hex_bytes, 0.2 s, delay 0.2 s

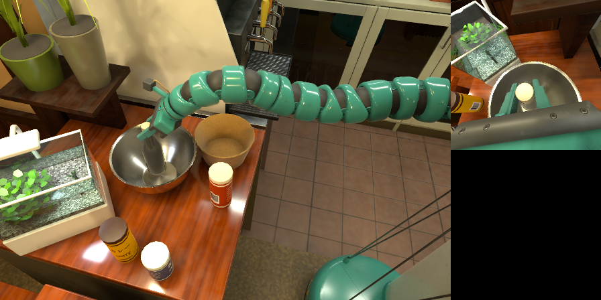R -227 616 582, -72 69 4, 6 0 100, 29. Camera 824, 0 77 64, 100 0 0

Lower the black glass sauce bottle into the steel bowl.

7C880083D800800800FF3
